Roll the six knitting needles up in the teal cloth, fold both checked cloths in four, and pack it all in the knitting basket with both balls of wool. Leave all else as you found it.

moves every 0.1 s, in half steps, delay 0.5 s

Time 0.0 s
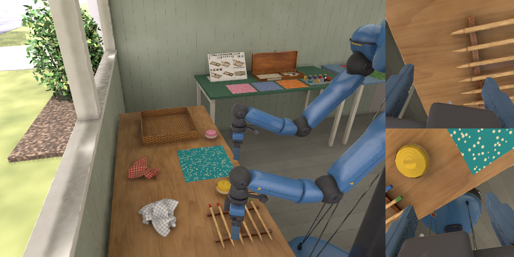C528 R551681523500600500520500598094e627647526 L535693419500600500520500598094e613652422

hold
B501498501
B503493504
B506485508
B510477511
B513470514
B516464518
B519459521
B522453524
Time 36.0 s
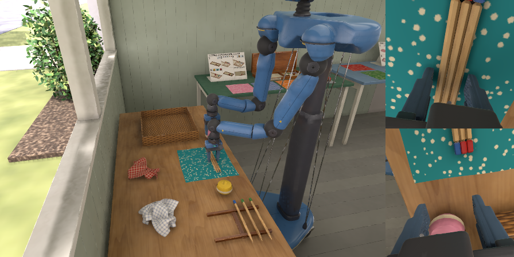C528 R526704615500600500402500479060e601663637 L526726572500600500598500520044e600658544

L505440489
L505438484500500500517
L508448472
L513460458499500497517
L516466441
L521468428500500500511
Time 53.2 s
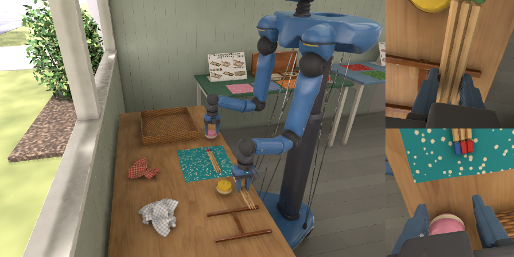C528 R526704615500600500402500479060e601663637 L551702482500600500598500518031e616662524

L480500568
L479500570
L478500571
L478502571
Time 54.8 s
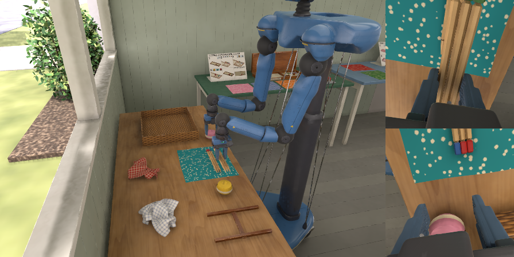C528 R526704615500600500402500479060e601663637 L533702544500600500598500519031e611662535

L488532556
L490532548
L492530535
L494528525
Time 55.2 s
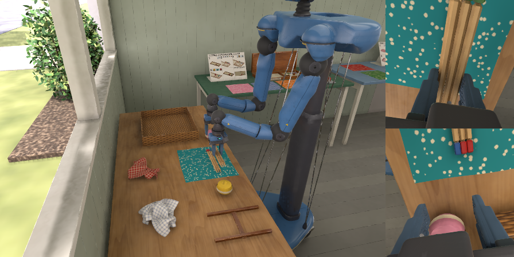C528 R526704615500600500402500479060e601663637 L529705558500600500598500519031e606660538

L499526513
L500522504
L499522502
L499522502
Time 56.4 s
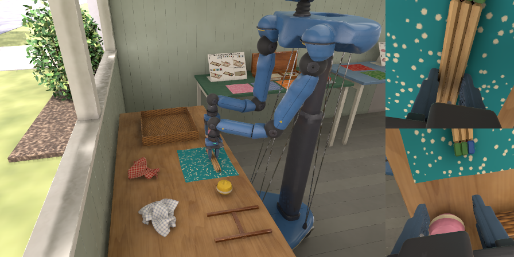C528 R526704615500600500402500479060e601663637 L526723572500600500598500519031e600658544

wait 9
L500502500
L500502500500500500511
hold
hold
hold
hold
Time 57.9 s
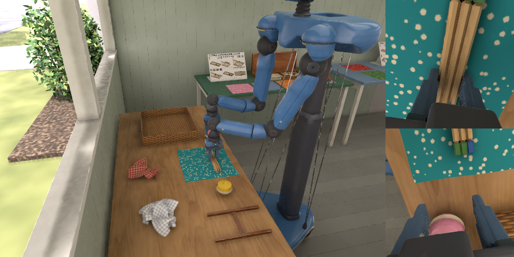C528 R526704615500600500402500479060e601663637 L526724572500600500598500519031e600658544

hold
hold
hold
R503500499500498500497 L501490498
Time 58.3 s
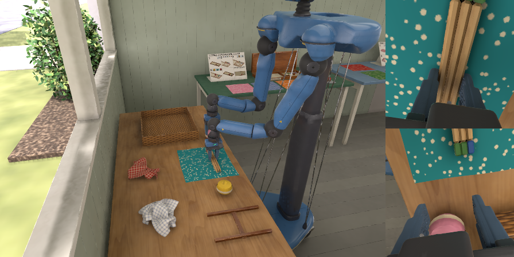C528 R526704615500600500402500479060e601663637 L526724572500600500598500519031e600658544

R504504498 L501480498
R503506495 L501472498
R504506493 L503470499
R507508493500502500493 L504474498
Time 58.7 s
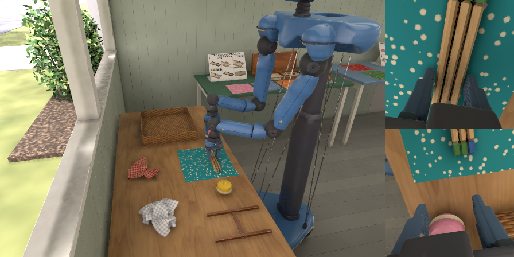C528 R526704615500600500402500479060e601663637 L526724572500600500598500519042e600658544

R508510491500502500488 L505482496500500500497
R512512489 L513490487
R517514485500500500496 L524498477
R520518480 L539500466500498500497
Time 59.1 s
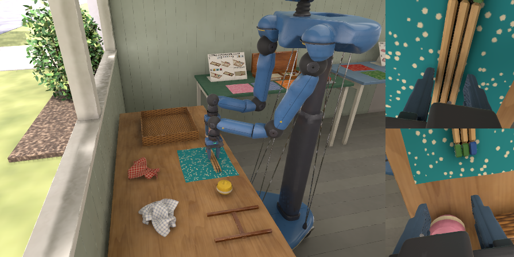C528 R527705615500600500402500478057e602663637 L526720572500600500598500519042e601658544

R523520475500500500495 L551500454498498499497
R528522475 L557500449498500499497
R528522475498500499496 L557500449500500500497
R521522478 L551500454501498498497
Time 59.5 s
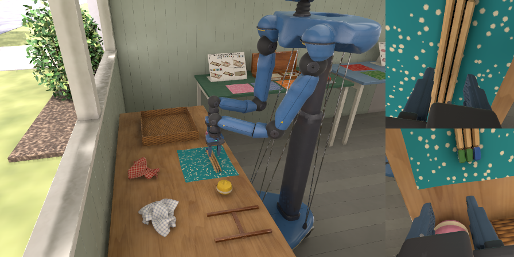C528 R529707613500600500402500479045e603663638 L527716571500600500598500519041e603659543

R519522481 L541500462
R514522485 L530506472
R512522489 L523512479
R509520489 L519518481
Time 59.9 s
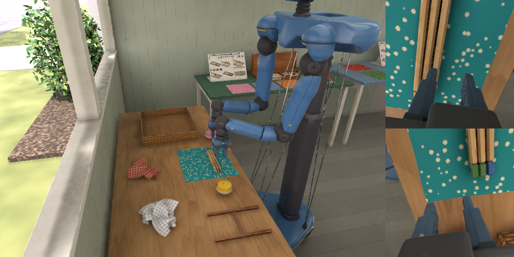C528 R534712608500600501402500479036e607663639 L538716561500600500598500520035e614662538

R508520491 L517524485
R507518493 L514524490
R503518495 L510522492
R501518498 L502520497
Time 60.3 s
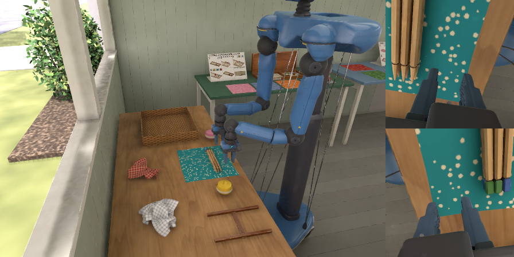C528 R538717604500600500402500479032e609663640 L547717553500600501598500521032e625663534

R500516500 L500516500
R500514500 L500512500
R500510500 L500510500
L500506500
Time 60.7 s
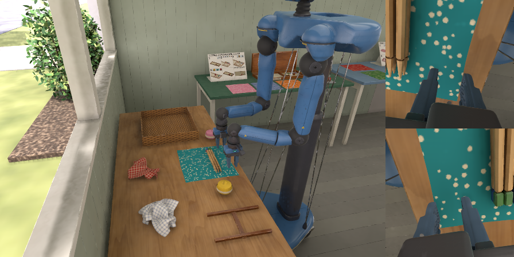C528 R540722602500600500402500479032e609663641 L551721549501600500598499521032e629663533

R500500500
hold
hold
R498502499 L497500501
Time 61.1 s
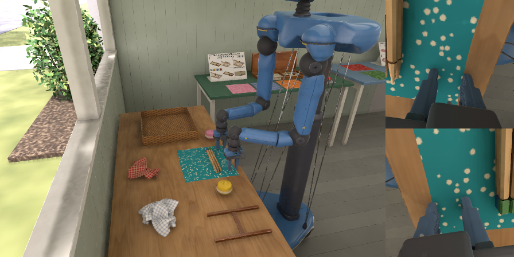C528 R540726601501600500402501479032e609663641 L551725549501600500598499521032e630663533

L494502498
R496502500 L494502498
R496502500 L494502498
R498504499 L496504500
R500506500 L500504500
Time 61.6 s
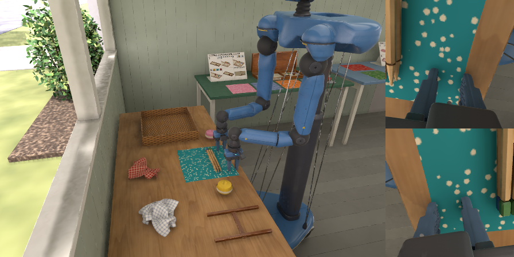C528 R540726601500600500402500479032e609663641 L551726549500600500598499521032e629663533

L500506500
R500508500500500500500 L500508500500500500500
hold
hold
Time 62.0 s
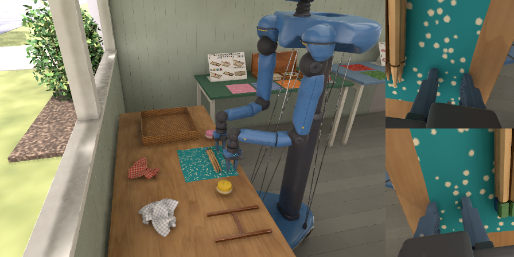C528 R539727601500600500402500479032e609663640 L550726549500600500598500521032e628663533

R500506500 L500506500
R500504500500500500497 L500502500500500500497
R500502500
hold
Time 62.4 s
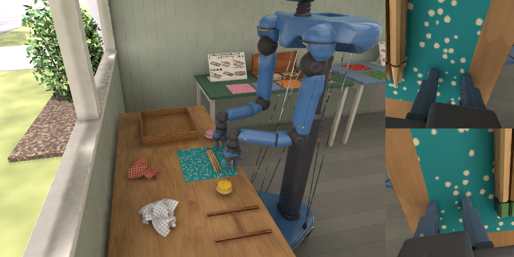C528 R539727601500600500402500479032e609663640 L550726549500600500598500521032e628663533

R500502500500500500497 L502502501500500500508
hold
R500502500500500500497 L501502498500500500497
hold
R500502500500500500497
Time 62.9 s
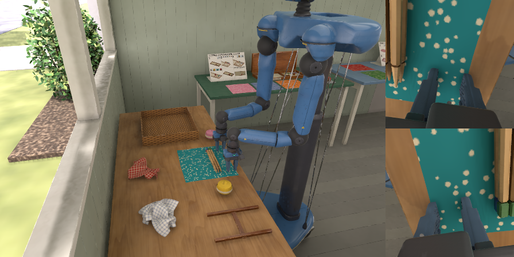C528 R539727601500600500402500479029e609663640 L550726549500600500598500521032e628663533

L500502500500500500508
R500502500500500500497 L500502500500500500497
hold
R500502500500500500497
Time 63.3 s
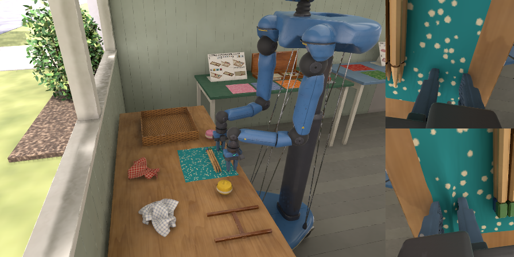C528 R539727601500600500402500479023e609663640 L550726549500600500598500521030e628663533

hold
R500502500500500500497 L500502500500500500497
hold
R502502501500500500497 L500502500500500500497
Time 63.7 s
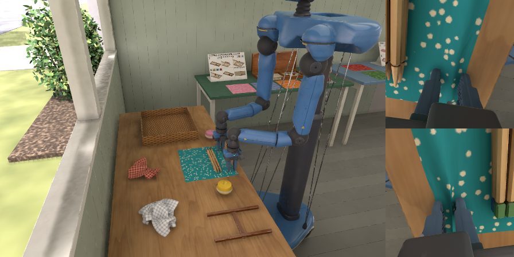C528 R539727601500600500402500479018e609663640 L550726549500600500598500521026e628663533

hold
R500502500501500498497 L502502501500500500497
hold
R502502501500500500500 L501502498501500498497
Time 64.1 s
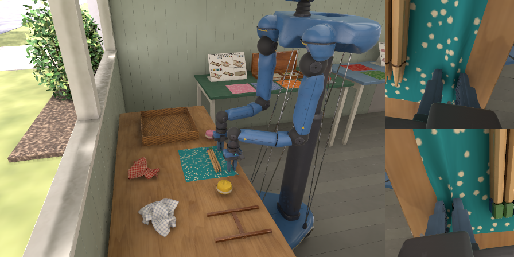C528 R539727601500600500402500479012e609663640 L550726549500600500598500521022e628663533

hold
L500502500500500500497
R500502500500500500496
L502502501500500500497
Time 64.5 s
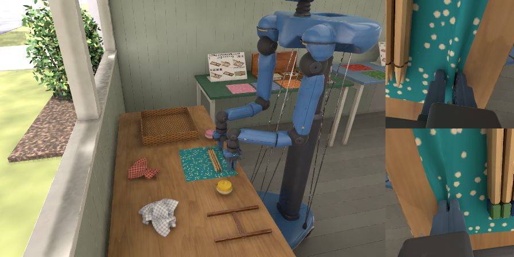C528 R539727601500600500402500479002e609663640 L550726549500600500598500521016e628663533

hold
R500502500500500500508
hold
hold
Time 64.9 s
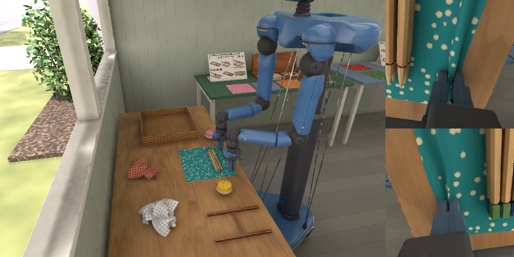C528 R539727601500600500402500479002e609663640 L550726549500600500598500521010e628663533

hold
hold
hold
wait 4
R499494502500500500507 L498492499
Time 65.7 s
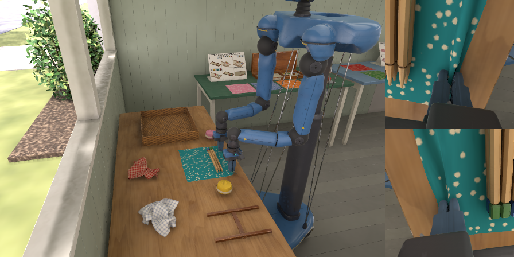C528 R539727601500600500402500479002e609663640 L550726549500600500598500521008e628663533

R497484501 L498484499
R496476500500502500500 L494476498500502500500
R494472498 L494474498
R492476497500500496500 L491476499499500497500
R491480499502500494500 L491480499502500494500
R489484498503500492500 L488482497501500491500
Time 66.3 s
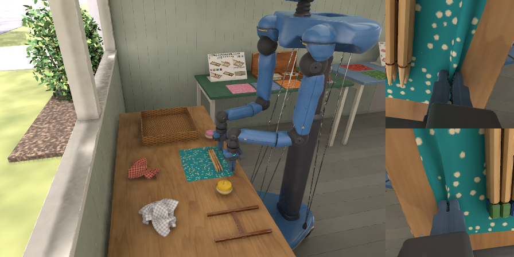C528 R539726601500600500402500479002e609663640 L550726549500600500598500521008e628663533

R486484496502500489500 L486484496502500489500
R483486496503500488500 L485486497503500488500
R483488496504500486500 L485488497501500487500
R483488496504500486500 L483490496501500487500
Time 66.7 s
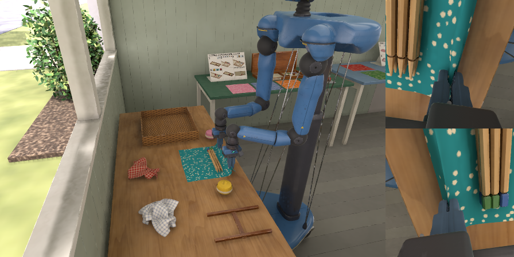C528 R538721601501600500402501480002e607663639 L548721548501600500598499520008e627663534

R482490495503500488500 L480490494503500488500
R479492496501500487500 L479490496504500486500
R479492496501500487500 L479492496503500485500
R479494496503500488500 L477494495501500487500
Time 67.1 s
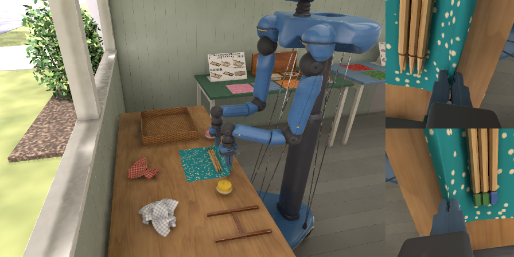C528 R535717600508600502402508480002e601663636 L545717548509600502598491520008e619663535

R479496496503500488500 L479496496503500488500
R482498495503500488500 L482498495502500489500
R482500495502500489500 L483500496502500489500
R483502496502500489500 L483504496502500489500
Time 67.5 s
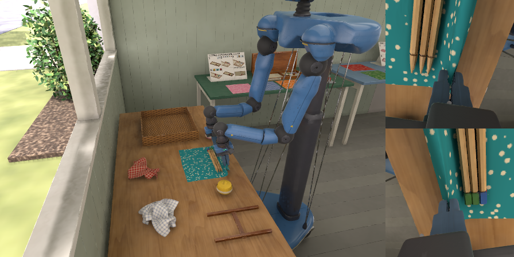C528 R531715599519598504404519480002e591662632 L541715547519598505596481520008e610661535

R485506497502500489500 L483506496503500492500
R485508497501500491500 L485506497503500492500
R487508499501500491500 L488506497502500489500
R489506498503500488500 L489508498501500487500
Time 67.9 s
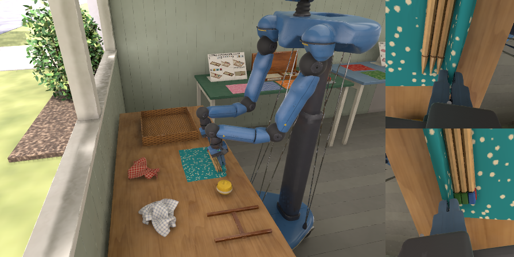C528 R526714598528596506406529481002e582660628 L537714546528596506594471519008e600659535

R492506497505500484500 L491508499503500485500
R492508497505500482500 L491508499505500482500
R494510498503500481500 L492508497505500482500
R494508498503500481500 L494508498505500482500
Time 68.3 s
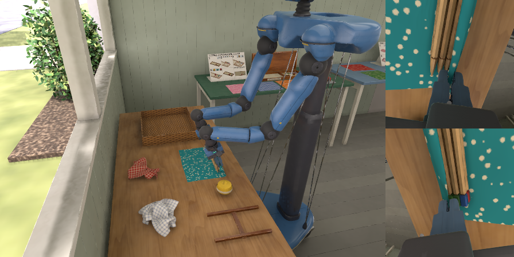C528 R522716597536593508409537481002e574657625 L533715545536593508591463519008e592656535

R496506500504500483500 L496506500505500482500
R496504500504500486500 L496504500503500485500
R497504501502500489500 L498502499501500491500
L500502500500500496500
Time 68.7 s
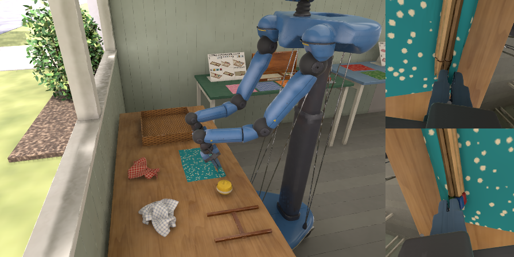C528 R520717597547588511414548483002e565652621 L531717545547588510586452517008e582650535

hold
hold
hold
hold
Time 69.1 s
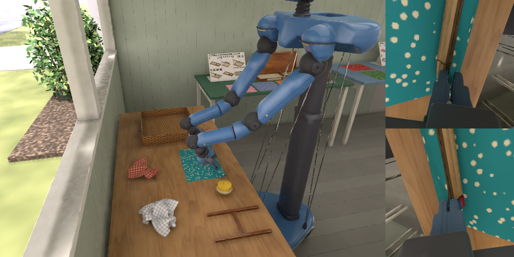C528 R519719597558580513421560484002e555645618 L530719544559580513578440516007e569641535

hold
hold
R497500498 L496500500501500503500
R492500497501500503514 L492500497500500504509
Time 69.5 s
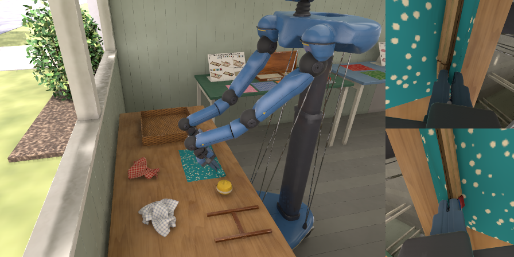C528 R519719597560579513423561484002e553644617 L530719544560579513577438516007e566639535

hold
L498498499
hold
hold
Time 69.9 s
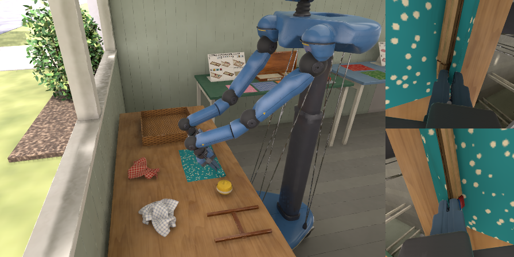C528 R519719597560579513423561484002e553644617 L530719544560579513577438516007e566639535

hold
L500500500
R497500501499500502500 L497500501499500502500
R494500498498500506500 L496500500500500504500
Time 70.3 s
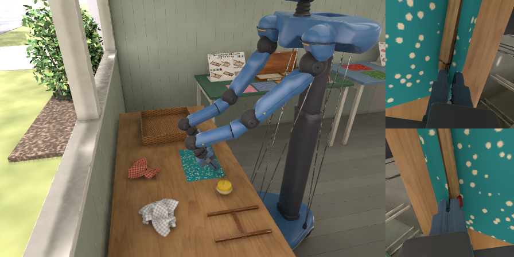C528 R518720596559580513422560484011e552643617 L528719544559580513578440516016e567639535

R492500497499500509500 L492502497499500509500
R489502498498500511500 L488502497498500511500
R488502497497500512500 L488502497497500512500
R485502497496500514507 L485502497496500514507
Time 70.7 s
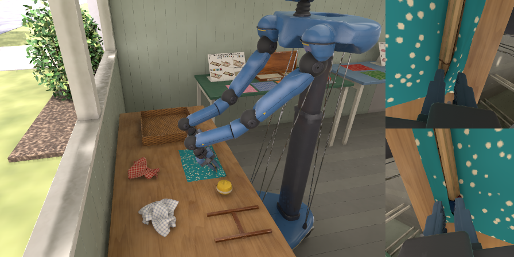C528 R518720596559580513422560484016e552643617 L528719544559580513578440516016e566639535

R483502496496500517500 L485502497496500517500
R482500495497500519514 L483500496497500519514
R480496494496500521500 L479498496496500521500
R477496495495500523508 L474494495495500523500
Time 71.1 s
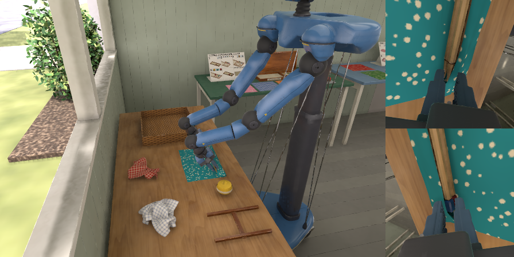C528 R516720596554583512418555484016e554645617 L526720543554583512582445516016e569641535

R470492495494500525500 L471490493494500525500
R462486492494500525500 L465488492494500525500
R456482491496500524500 L456482491494500525500
R452480490496500524500 L452480490496500524500
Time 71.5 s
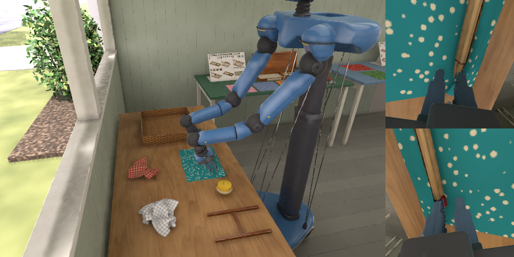C528 R512720595543590510412544482023e559648619 L523720543543590510588456518017e575646535

R452482490495500523500 L450482489496500521500
R454486490495500518500 L453488489495500518500
R456496491496500514500 L458496492497500515500
R458504492498500511500 L460504491498500511500
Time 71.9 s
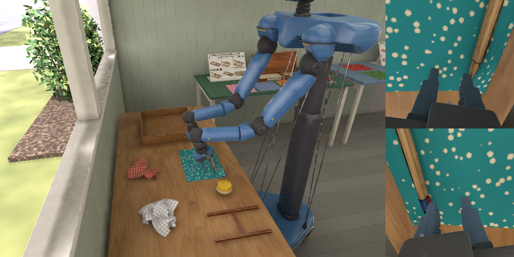C528 R505718594526596505406526481031e563651621 L516718541526596506595474519030e580649535

R462512492499500509500 L460510491498500511500
R463514491499500509500 L462514492499500509500
R471512493497500508500 L470512495498500506500
R479508496 L479508496
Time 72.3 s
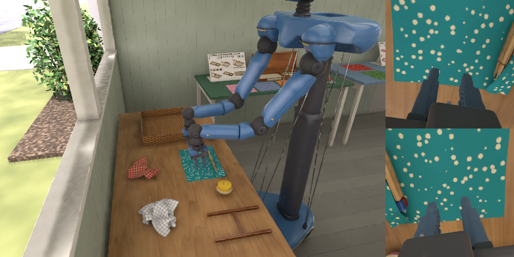C528 R495714591510600502403510480031e563651621 L505714539510599502597490520030e579649535

R491504499 L489504498500500504500
R497500501501500503500
L502500501500500500500
R503498499500500500500
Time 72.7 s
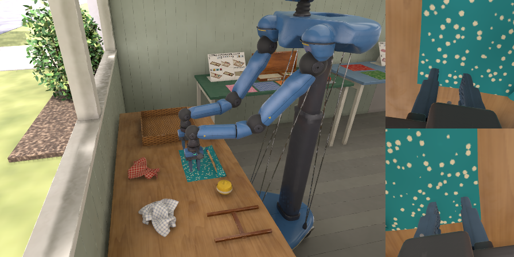C528 R486717589502600501402503480031e558648619 L496717537502600501598498520030e574645534

hold
R498500499
R497504501 L499504502
R496508502 L496508502
